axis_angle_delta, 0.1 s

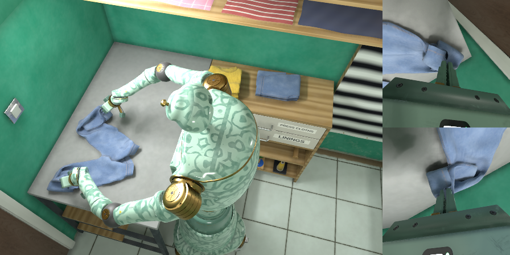R 671 -277 91, 61 1 -79, 27 94 22, 3. L 662 172 88, 61 -1 -80, 61 65 46, 3. Base. Camera -107 565 1501, 17 -51 -84, -96 -28 -2

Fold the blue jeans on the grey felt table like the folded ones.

right position: -0.2 -0.6 -1.0; rotation: -0.06 -0.95 0.30 0.6; gripper: 0.0
left position: -0.2 0.1 -1.0; rotation: -0.26 -0.96 0.09 0.5; gripper: 0.0
base: 0.0 0.0 0.0
